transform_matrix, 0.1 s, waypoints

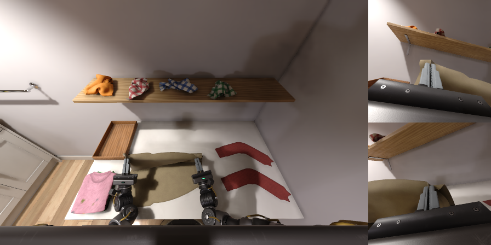R 454 -78 903, 95 25 20, 25 -97 0, 2. L 425 315 962, 85 0 52, 0 -100 0, 3. Base. Head 0 48. Camera 129 0 1609, 67 0 -74, 0 -100 0
right matrix: -0.196 0.255 0.947 0.454 -0.054 -0.967 0.249 -0.078 0.979 -0.002 0.203 0.903; gripper: 0.002
left matrix: -0.524 -0.003 0.852 0.425 0.001 -1.000 -0.003 0.315 0.852 -0.001 0.524 0.962; gripper: 0.003
base: 0.000 0.000 0.000
head: -0.001 0.839

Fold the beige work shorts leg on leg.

right matrix: -0.132 0.261 0.956 0.438 -0.034 -0.965 0.259 -0.079 0.991 0.002 0.137 0.891; gripper: 0.000
left matrix: -0.437 0.000 0.899 0.403 0.007 -1.000 0.003 0.314 0.899 0.007 0.437 0.939; gripper: 0.000
head: 0.001 0.838
